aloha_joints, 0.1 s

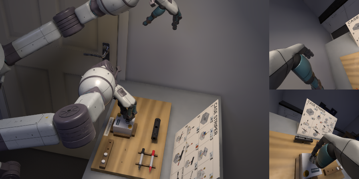R joints 146 20 -107 102 74 -103 129, 765 -19 109, 8 -6 -100, 62 -78 9, 0, tips 20 48 151, 28 73 154, 9 56 78. L joints 150 12 -67 37 53 -105 9, 936 195 479, -16 34 -93, -99 -4 15, 119, tips 21 14 152, 30 -130 154, 6 -130 154. Torso joints 294. Base. Camera 548 -1090 1157, 17 76 -63, 98 -17 6
[2.609, 0.205, -1.173, 0.654, 0.931, -1.834, 0.163, 1.00, 0.021, 0.014, 0.152, 0.030, -0.130, 0.154, 0.006, -0.130, 0.154, 2.553, 0.353, -1.865, 1.783, 1.286, -1.801, 2.246, 0.00, 0.020, 0.048, 0.151, 0.028, 0.073, 0.154, 0.009, 0.056, 0.078, 0.294, 0.000, 0.000, 0.000]

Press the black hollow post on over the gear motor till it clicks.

[2.610, 0.203, -1.173, 0.649, 0.930, -1.832, 0.161, 1.00, 0.021, 0.013, 0.152, 0.030, -0.130, 0.154, 0.006, -0.130, 0.154, 2.564, 0.350, -1.875, 1.779, 1.300, -1.793, 2.239, 0.00, 0.024, 0.073, 0.141, 0.029, 0.046, 0.142, 0.009, 0.056, 0.078, 0.294, 0.000, 0.000, 0.000]
